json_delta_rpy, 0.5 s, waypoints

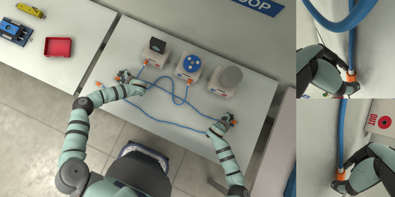R 568 -337 12, 15 -76 -63, 94 30 -14, 17, tips 13 19 104, 12 60 105, 6 37 62. L 533 339 12, -34 69 -64, -93 -34 14, 17, tips 13 -19 104, 12 -60 105, 6 -36 62. Base. Camera 287 47 1214, 17 7 -98, 41 -91 0

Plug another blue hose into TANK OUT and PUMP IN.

{"right": {"position": {"x": -0.3, "y": -0.6, "z": -2.5}, "rotation": {"roll": 0.0, "pitch": 0.5, "yaw": 0.0}, "grip": 0.10, "thumb": {"thumb_x": 0.1, "thumb_y": 6.6, "thumb_z": 0.0}, "index": {"index_x": 1.0, "index_y": -5.3, "index_z": 0.1}, "middle": {"middle_x": 0.0, "middle_y": 0.1, "middle_z": 0.2}}, "left": {"position": {"x": -0.6, "y": 0.2, "z": -2.4}, "rotation": {"roll": -0.3, "pitch": 0.4, "yaw": 0.1}, "grip": 0.06, "thumb": {"thumb_x": -0.9, "thumb_y": -7.3, "thumb_z": 0.0}, "index": {"index_x": 1.1, "index_y": 10.4, "index_z": -0.3}, "middle": {"middle_x": 0.0, "middle_y": -0.3, "middle_z": -0.2}}, "base": {"forward": 0.1, "left": 0.0, "turn_left": 0.0}}
